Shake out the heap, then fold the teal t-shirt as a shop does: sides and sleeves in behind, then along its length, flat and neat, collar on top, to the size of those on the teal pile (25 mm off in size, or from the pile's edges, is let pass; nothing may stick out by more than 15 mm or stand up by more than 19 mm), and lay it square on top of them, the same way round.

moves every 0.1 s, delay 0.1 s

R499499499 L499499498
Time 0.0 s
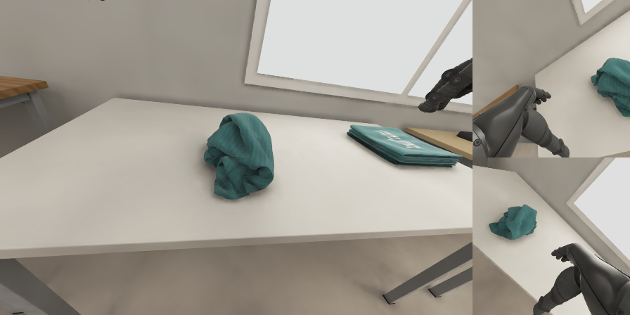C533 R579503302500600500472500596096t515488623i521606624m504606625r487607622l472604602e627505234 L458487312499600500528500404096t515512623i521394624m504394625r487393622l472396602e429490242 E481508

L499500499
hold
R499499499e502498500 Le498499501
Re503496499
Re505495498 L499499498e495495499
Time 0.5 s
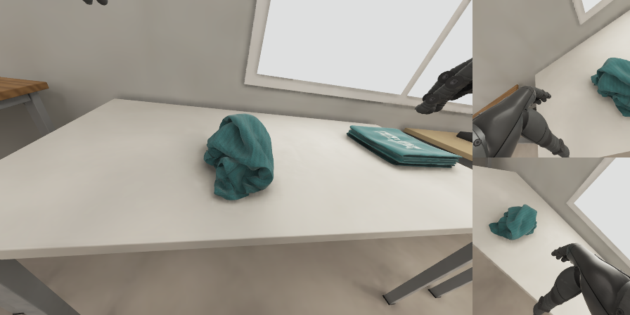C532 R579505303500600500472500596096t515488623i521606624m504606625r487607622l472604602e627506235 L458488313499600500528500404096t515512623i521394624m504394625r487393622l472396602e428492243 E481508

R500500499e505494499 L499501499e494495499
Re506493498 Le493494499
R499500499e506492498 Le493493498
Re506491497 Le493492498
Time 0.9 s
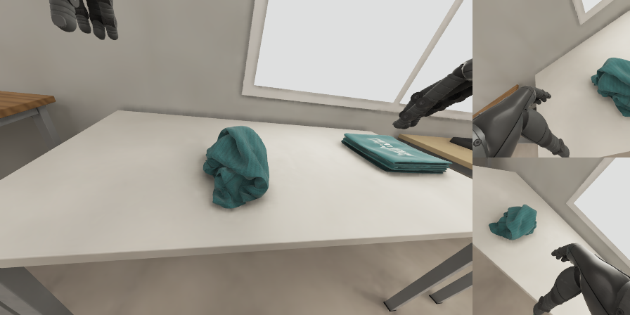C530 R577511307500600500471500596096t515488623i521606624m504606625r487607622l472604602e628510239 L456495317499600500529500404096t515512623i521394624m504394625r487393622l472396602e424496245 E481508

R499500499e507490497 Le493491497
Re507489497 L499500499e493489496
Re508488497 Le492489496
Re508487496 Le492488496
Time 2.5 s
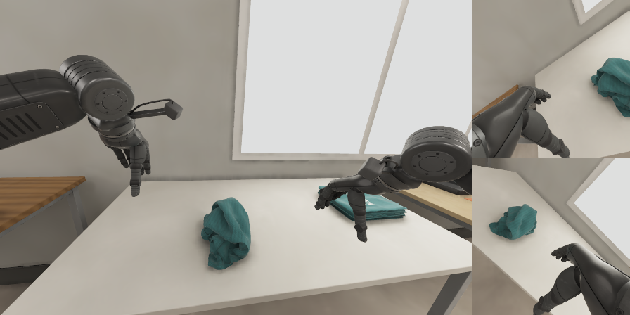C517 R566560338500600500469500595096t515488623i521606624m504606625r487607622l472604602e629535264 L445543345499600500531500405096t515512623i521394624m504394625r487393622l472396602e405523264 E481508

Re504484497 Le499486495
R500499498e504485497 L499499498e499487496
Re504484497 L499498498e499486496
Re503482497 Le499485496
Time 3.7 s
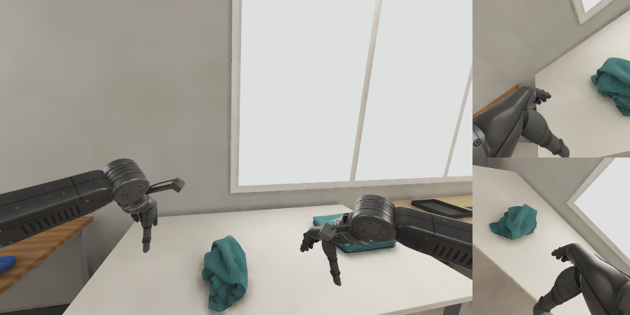C510 R561591354500600500469500595096t515488623i521606624m504606625r487607622l472604602e627545277 L440574360499600500531500405096t515512623i521394624m504394625r487393622l472396602e399537275 E481508

Re501483500 Le500488499
Re500486501 Le500490499
R499498499e500489501 L499498499e500492500
Re500492500 Le500494500
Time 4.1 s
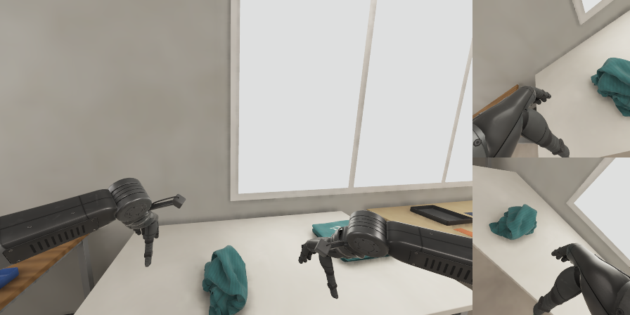C509 R560599357500600500469500595096t515488623i521606624m504606625r487607622l472604602e626547280 L439582363499600500531500405096t515512623i521394624m504394625r487393622l472396602e398541277 E481508

Re500492500 Le500494500
hold
R499497499e500494500 Le500495500
L499498498
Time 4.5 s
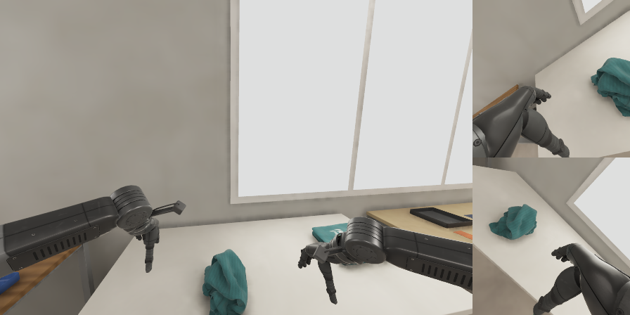C509 R560602357500600500469500595096t515488623i521606624m504606625r487607622l472604602e626547281 L438586364499600500531500405096t515512623i521394624m504394625r487393622l472396602e397542277 E481508

hold
hold
L500498499
hold
hold
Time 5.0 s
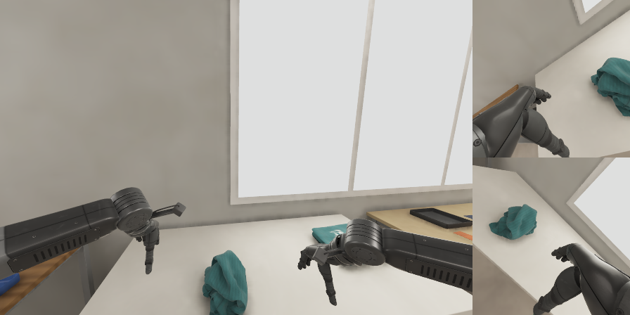C508 R560603358500600500469500595096t515488623i521606624m504606625r487607622l472604602e626547281 L438586364499600500531500405096t515512623i521394624m504394625r487393622l472396602e397542277 E481508

hold
E497501
E479505
E449512
E418519
E400523
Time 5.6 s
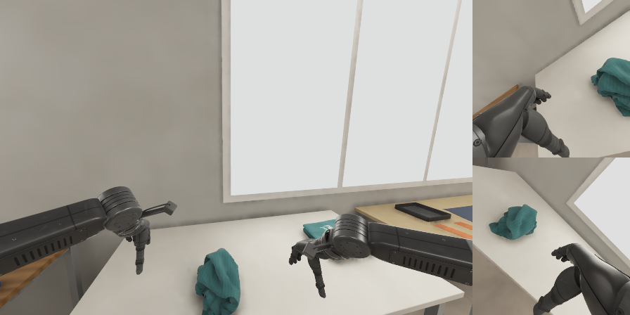C510 R550603362500600500462500592096t515488623i521606624m504606625r487607622l472604602e621546291 L428586359499600500538500408096t515512623i521394624m504394625r487393622l472396602e394542269 E477509

E402523
E424518
hold
hold
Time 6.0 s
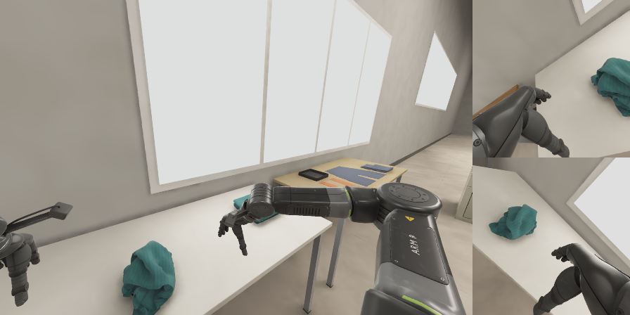C515 R494601371500600500428500570096t515488623i521606624m504606625r487607622l472604602e587544334 L383584320500600500571500430096t515512623i521394624m504394625r487393622l472396602e387540224 E454514

hold
hold
hold
hold
hold
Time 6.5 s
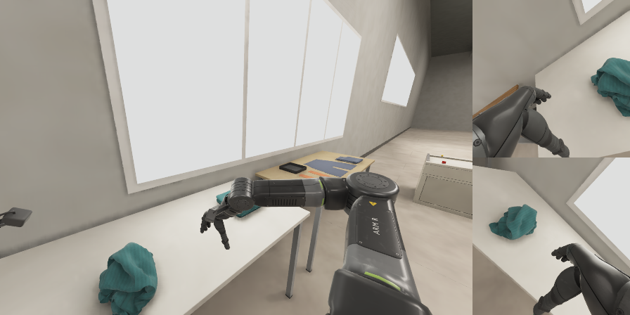C516 R484600370500600500424500565096t515488623i521606624m504606625r487607622l472604602e580544339 L377584312500600499576500435096t515512623i521394624m504394625r487393622l472396602e387540217 E450515

B502499499
B509493496
B520486491
B531478486
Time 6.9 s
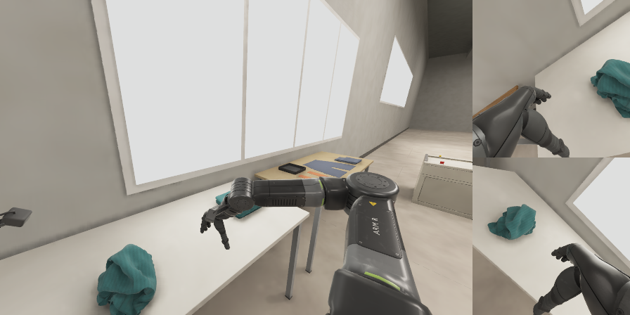C515 R484600371500600500424500565096t515488623i521606624m504606625r487607622l472604602e579544341 L377583312500600500576500435096t515512623i521394624m504394625r487393622l472396602e387540217 E450515

B539471482
B545466480
B550463478
B550464477
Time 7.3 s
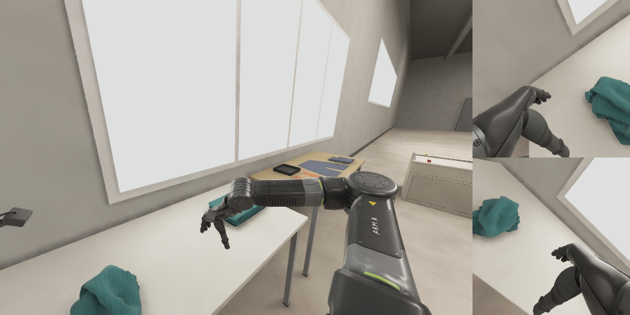C516 R484600370500600500424500565096t515488623i521606624m504606625r487607622l472604602e580544337 L377584312500600500576500435096t515512623i521394624m504394625r487393622l472396602e389540213 E450515

B548464477
B543468480
B538472483
B530478486
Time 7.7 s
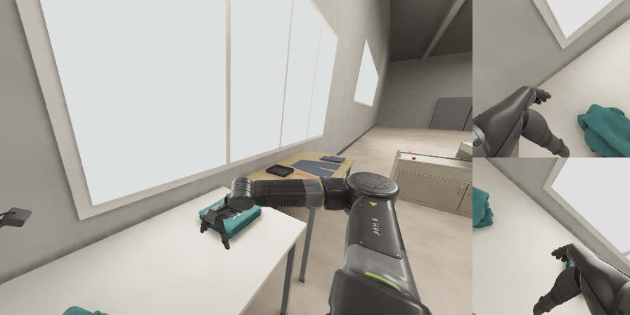C516 R484601370500600500424500565096t515488623i521606624m504606625r487607622l472604602e580544338 L377584311500600499576500435096t515512623i521394624m504394625r487393622l472396602e388539215 E450515

B520486491
B509494496
hold
hold
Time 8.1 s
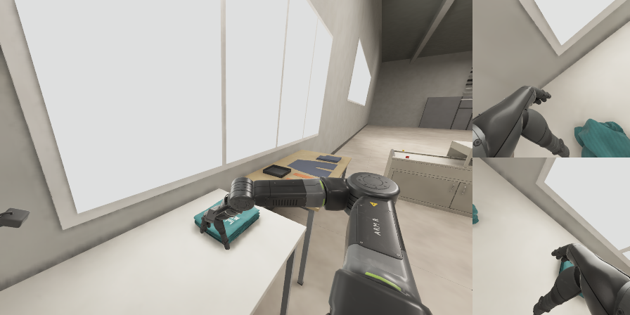C516 R484601368500600499424501565096t515488623i521606624m504606625r487607622l472604602e581544337 L377584310500600499576500435096t515512623i521394624m504394625r487393622l472396602e387539213 E450515

hold
hold
hold
hold
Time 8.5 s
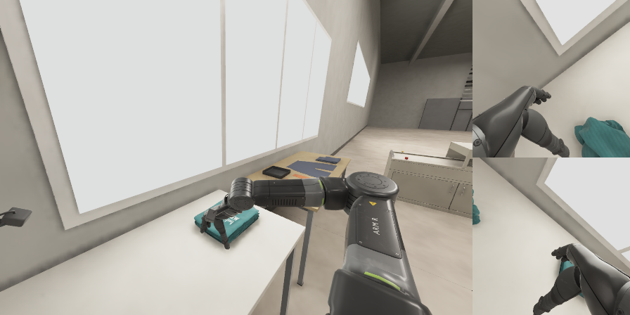C516 R484600370500600500424500565096t515488623i521606624m504606625r487607622l472604602e580544340 L377584312500600500576500435096t515512623i521394624m504394625r487393622l472396602e387540217 E450515

hold
hold
hold
hold
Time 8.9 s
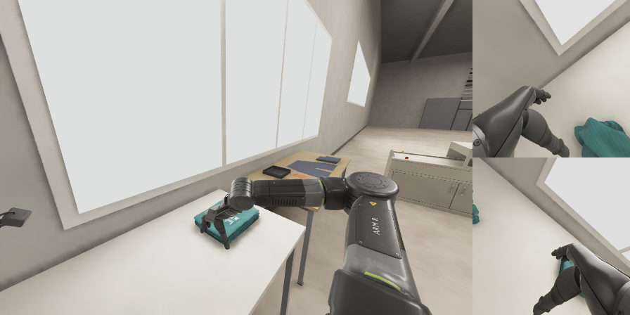C516 R484600370500600500424500565096t515488623i521606624m504606625r487607622l472604602e580544339 L377584312500600499576500435096t515512623i521394624m504394625r487393622l472396602e387540217 E450515

E502500
E516507
E543521
E577539
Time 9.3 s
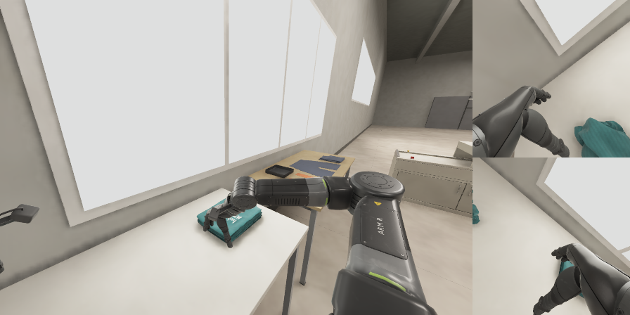C516 R486600370500600500425500566096t515488623i521606624m504606625r487607622l472604602e582544338 L378584314500600499575500434096t515512623i521394624m504394625r487393622l472396602e387539218 E451515

E607554
E626563
E629564
E617558
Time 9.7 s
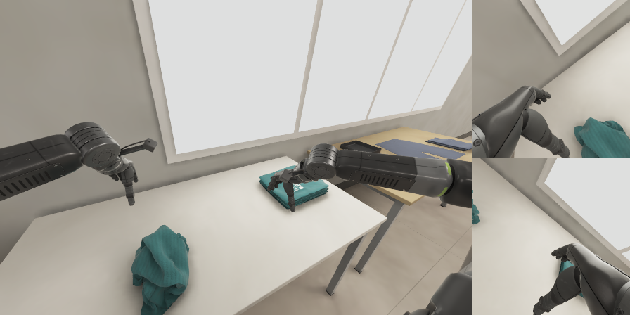C530 R551596363500600500463500593096t515488623i521606624m504606625r487607622l472604602e622539291 L430579362499600500537500407096t515512623i521394624m504394625r487393622l472396602e394535273 E478529

E589545
E553527
hold
hold
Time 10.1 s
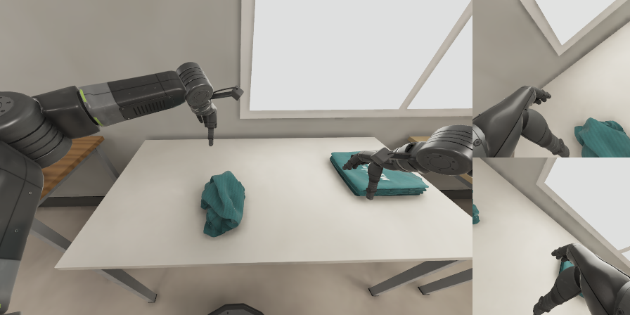C540 R596592338500600500499500600096t515488623i521606624m504606625r487607622l472604602e636536245 L482575380499600500501500400096t515512623i521394624m504394625r487393622l472396602e417531310 E499540

hold
hold
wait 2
R492500497501499500500 L497505492501500500500t500497501i500503501m500503500r500503500l500502501
R484502494502498500500 L495511484502500500500t500492501i500508501m500509500r500509500l500506503
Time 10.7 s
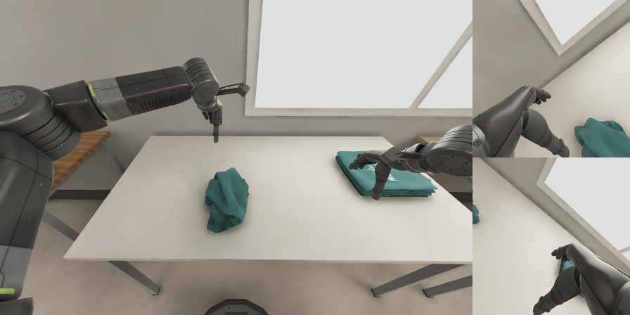C541 R597592336500600500500500600096t515488623i521606624m504606625r487607622l472604602e636536243 L484575381499600500499500400096t515512623i521394624m504394625r487393622l472396602e418531311 E500540

R473505491504496500500 L492519474504500500500t500488501i500511501m500512500r500512500l500508504
R466507489505495501500 L490523468505500500500t500488500i500512500m500512500r500512500
R462508487506495501500 L490528464505500500500t500496500i500501500m500501500r500505500l500505502
R463508487506495501500 L490528463505500499500t500485501i500508501m500504500r500505500l501505502e478510491
